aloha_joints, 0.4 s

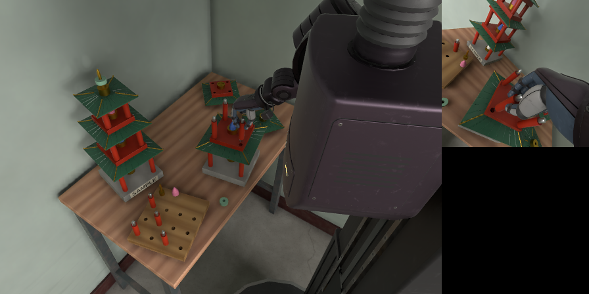R joints -56 26 30 127 25 -44 24, 210 -378 1027, 3 0 -100, 93 -37 3, 10, tips 13 27 104, 20 49 105, 5 50 105, -9 36 47, -18 35 43. Torso joints 929. Base. Camera 171 329 1703, 10 -67 -74, -99 -14 0
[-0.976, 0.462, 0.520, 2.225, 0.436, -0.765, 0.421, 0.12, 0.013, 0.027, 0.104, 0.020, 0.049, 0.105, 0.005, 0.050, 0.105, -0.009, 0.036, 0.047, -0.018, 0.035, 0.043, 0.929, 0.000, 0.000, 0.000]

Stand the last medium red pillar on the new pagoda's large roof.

[-0.966, 0.455, 0.507, 2.206, 0.425, -0.753, 0.415, 0.00, 0.013, 0.037, 0.101, 0.019, 0.045, 0.104, 0.005, 0.044, 0.102, -0.009, 0.036, 0.047, -0.018, 0.036, 0.043, 0.929, 0.000, 0.000, 0.000]
